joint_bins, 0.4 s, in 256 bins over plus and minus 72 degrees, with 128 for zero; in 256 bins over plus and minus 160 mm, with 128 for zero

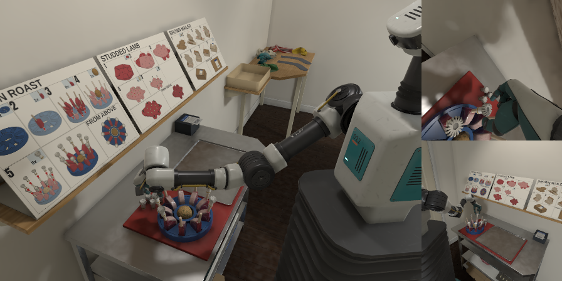R joints 48 -6 49 -32 -84 27, 611 -251 165, -33 -18 -93, 84 -50 -20, 25, tips 15 19 124, 15 75 125, 7 44 74, -10 41 64, -22 40 58. Torso joints 444. Base. Camera 507 515 884, -11 -83 -54, -99 11 3

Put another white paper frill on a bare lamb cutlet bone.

127 140 129 147 145 143 67 128 128 128 128 128 128 128 128 128 128 127 129 129 128 129 128 128 128 128
